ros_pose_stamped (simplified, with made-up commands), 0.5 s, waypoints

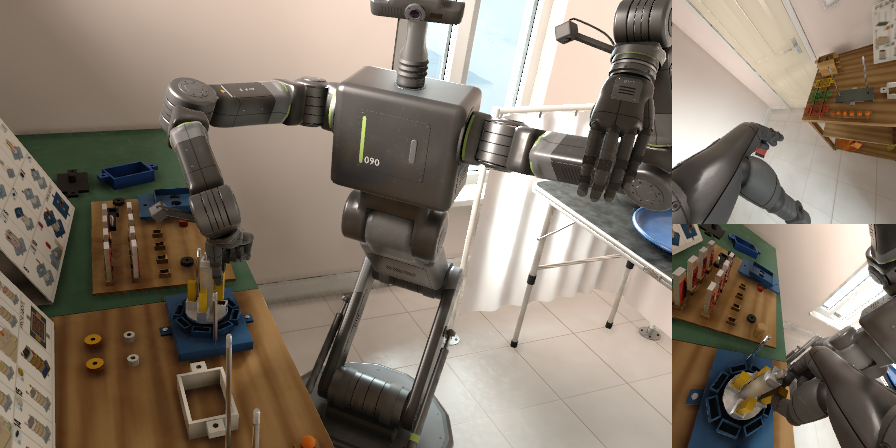R 450 -191 125, 0 0 -100, -95 -32 0, 1, tips 17 35 124, 18 56 126, 6 45 63, -10 43 56, -22 42 51. L 421 397 477, 0 0 -100, -100 0 0, 96, tips 15 12 123, 21 -106 124, 4 -106 125, -13 -107 122, -28 -104 102. Base. Camera 1345 381 816, -82 -32 -47, -40 91 8
right_pose: {position: {x: 0.4505, y: -0.1908, z: 0.1253}, orientation: {x: 0.812, y: -0.583, z: 0.002, w: 0.000}}
right_gripper: {position: 0.0009}
right_thumb: {thumb_x: 0.0171, thumb_y: 0.0346, thumb_z: 0.1243}
right_index: {index_x: 0.0179, index_y: 0.0563, index_z: 0.1256}
right_middle: {middle_x: 0.0062, middle_y: 0.0448, middle_z: 0.0630}
right_ring: {ring_x: -0.0098, ring_y: 0.0427, ring_z: 0.0557}
right_little: {little_x: -0.0221, little_y: 0.0420, little_z: 0.0506}
left_pose: {position: {x: 0.4206, y: 0.3971, z: 0.4768}, orientation: {x: 0.707, y: -0.707, z: -0.001, w: 0.000}}
left_gripper: {position: 0.0960}
left_thumb: {thumb_x: 0.0150, thumb_y: 0.0120, thumb_z: 0.1231}
left_index: {index_x: 0.0211, index_y: -0.1057, index_z: 0.1242}
left_middle: {middle_x: 0.0040, middle_y: -0.1062, middle_z: 0.1253}
left_ring: {ring_x: -0.0125, ring_y: -0.1069, ring_z: 0.1215}
left_little: {little_x: -0.0281, little_y: -0.1044, little_z: 0.1022}
base: {forward: 0.0000, left: 0.0000, turn_left: 0.000}

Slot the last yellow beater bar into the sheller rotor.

right_pose: {position: {x: 0.4506, y: -0.1911, z: 0.1228}, orientation: {x: 0.811, y: -0.586, z: 0.004, w: -0.001}}
right_gripper: {position: 0.0006}
right_thumb: {thumb_x: 0.0187, thumb_y: 0.0480, thumb_z: 0.1200}
right_index: {index_x: 0.0190, index_y: 0.0422, index_z: 0.1202}
right_middle: {middle_x: 0.0062, middle_y: 0.0438, middle_z: 0.0642}
right_ring: {ring_x: -0.0099, ring_y: 0.0429, ring_z: 0.0557}
right_little: {little_x: -0.0214, little_y: 0.0411, little_z: 0.0511}
left_pose: {position: {x: 0.4204, y: 0.3974, z: 0.4768}, orientation: {x: 0.707, y: -0.707, z: 0.000, w: 0.001}}
base: {forward: 0.0002, left: 0.0002, turn_left: 0.001}
